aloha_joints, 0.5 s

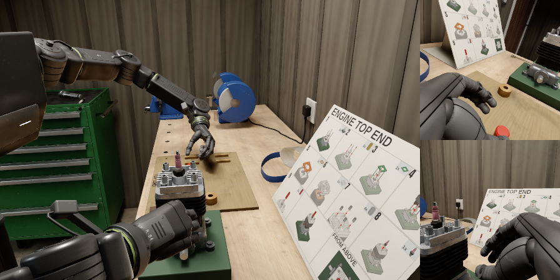R joints 36 55 -48 106 119 -35 -15, 481 -97 175, -18 76 -63, 79 49 36, 11, tips 13 27 105, 18 51 105, 3 51 105, -10 52 102, -23 53 92. L joints 54 79 -88 75 165 -65 -50, 409 376 85, -35 -74 -57, -91 42 0, 38, tips 13 -14 105, 20 -65 105, 5 -64 105, -8 -34 56, -18 -33 50. Torso joints 810. Base. Camera 625 -479 462, -18 92 -35, 98 18 -4
[0.951, 1.371, -1.543, 1.304, 2.881, -1.136, -0.869, 0.47, 0.013, -0.014, 0.105, 0.020, -0.065, 0.105, 0.005, -0.064, 0.105, -0.008, -0.034, 0.056, -0.018, -0.033, 0.050, 0.631, 0.962, -0.834, 1.853, 2.078, -0.611, -0.263, 0.13, 0.013, 0.027, 0.105, 0.018, 0.051, 0.105, 0.003, 0.051, 0.105, -0.010, 0.052, 0.102, -0.023, 0.053, 0.092, 0.810, 0.000, 0.000, 0.000]

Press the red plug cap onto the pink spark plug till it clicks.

[0.785, 1.321, -1.438, 1.297, 2.883, -1.079, -0.929, 0.47, 0.013, -0.014, 0.104, 0.019, -0.065, 0.105, 0.005, -0.065, 0.105, -0.009, -0.034, 0.055, -0.018, -0.033, 0.051, 0.631, 0.962, -0.835, 1.853, 2.078, -0.611, -0.263, 0.13, 0.013, 0.027, 0.105, 0.018, 0.051, 0.106, 0.003, 0.051, 0.105, -0.010, 0.051, 0.102, -0.023, 0.054, 0.092, 0.810, 0.000, 0.000, 0.000]
